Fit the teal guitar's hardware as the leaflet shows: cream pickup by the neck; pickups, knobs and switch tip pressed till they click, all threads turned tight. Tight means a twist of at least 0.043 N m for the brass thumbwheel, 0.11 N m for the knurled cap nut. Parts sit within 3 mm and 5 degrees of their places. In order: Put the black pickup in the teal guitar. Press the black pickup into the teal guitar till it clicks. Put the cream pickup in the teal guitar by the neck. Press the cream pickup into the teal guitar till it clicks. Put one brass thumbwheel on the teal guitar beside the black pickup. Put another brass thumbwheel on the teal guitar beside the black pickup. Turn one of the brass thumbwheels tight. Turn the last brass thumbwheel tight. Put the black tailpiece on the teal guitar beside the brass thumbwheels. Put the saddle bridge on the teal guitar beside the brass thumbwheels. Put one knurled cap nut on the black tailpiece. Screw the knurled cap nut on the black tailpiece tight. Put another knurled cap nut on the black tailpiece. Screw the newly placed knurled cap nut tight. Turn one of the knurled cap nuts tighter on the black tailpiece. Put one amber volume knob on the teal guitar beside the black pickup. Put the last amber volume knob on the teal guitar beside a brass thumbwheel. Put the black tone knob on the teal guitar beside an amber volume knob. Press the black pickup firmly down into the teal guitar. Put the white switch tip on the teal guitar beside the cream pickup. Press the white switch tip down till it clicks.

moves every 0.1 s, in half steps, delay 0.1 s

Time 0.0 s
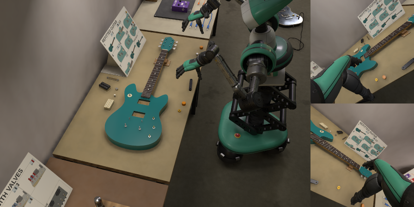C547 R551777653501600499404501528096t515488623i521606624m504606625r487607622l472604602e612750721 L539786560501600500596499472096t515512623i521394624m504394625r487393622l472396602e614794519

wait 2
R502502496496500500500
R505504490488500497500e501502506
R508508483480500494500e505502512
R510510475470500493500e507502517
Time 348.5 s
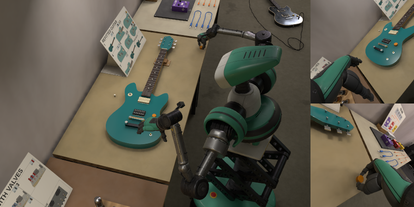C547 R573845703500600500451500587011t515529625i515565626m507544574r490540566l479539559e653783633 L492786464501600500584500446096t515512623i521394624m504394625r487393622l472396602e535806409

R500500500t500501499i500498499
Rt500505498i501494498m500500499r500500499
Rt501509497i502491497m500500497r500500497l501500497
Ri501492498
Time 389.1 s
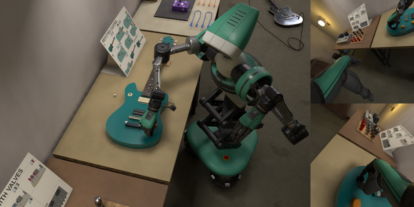C547 R487834502500600499451499413007t514531624i516562625m507545563r490543556l478542551e503783609 L594786466500600501587500550096t515512623i521394624m504394625r487393622l472396602e662806480

R500516500
R500518500
R500520500
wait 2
R500516500
R500510500
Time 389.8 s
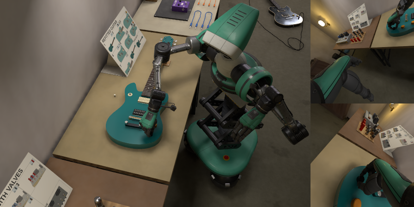C547 R487834502499600499450499413007t514531623i516562625m507545563r490543556l478542551e503783609 L594786466500600500587500550096t515512623i521394624m504394625r487393622l472396602e662806480

R500506500t505528489l500500499
R500502500
R500498500
R500494500
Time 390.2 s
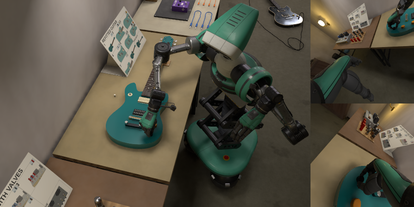C547 R487833502500600500451500413008t515531624i516562625m507545563r490543556l478542551e503783609 L593786466500600501587499550096t515512623i521394624m504394625r487393622l472396602e662806480

hold
hold
hold
hold
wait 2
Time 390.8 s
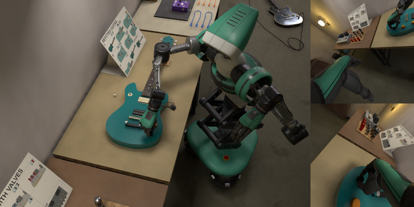C547 R487833502500600500451500413008t515531624i516562625m507545563r490543556l478542551e503783609 L593786466500600501587499550096t515512623i521394624m504394625r487393622l472396602e662806480

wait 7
R500502500
R500504500
R500506500
R500508500
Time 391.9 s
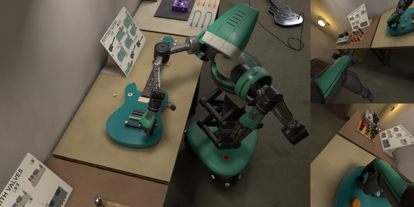C547 R487833502500600500451500413008t515531624i516562625m507545563r490543556l478542551e503783609 L593786466500600501587500550096t515512623i521394624m504394625r487393622l472396602e662806480

R500508500
R500510500
R500514500t505529489i505473488l501500500
R500516500
